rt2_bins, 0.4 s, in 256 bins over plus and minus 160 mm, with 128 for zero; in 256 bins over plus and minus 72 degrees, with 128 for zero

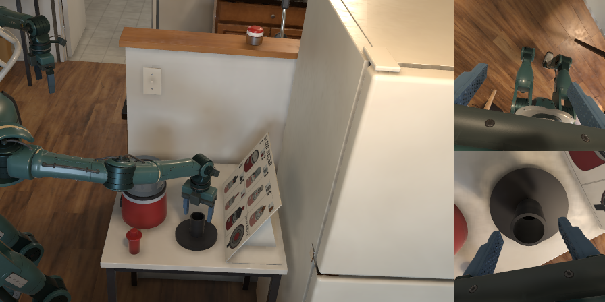R 578 -420 100, 0 0 -100, 52 -85 0, 76. L 311 167 401, 0 0 -100, 0 -100 0, 110. Base. Camera -221 -1457 1260, 54 63 -56, 79 -61 9

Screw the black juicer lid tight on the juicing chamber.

0 128 128 109 128 128 128 171 128 128 128 128 128 128 0 128 128 128
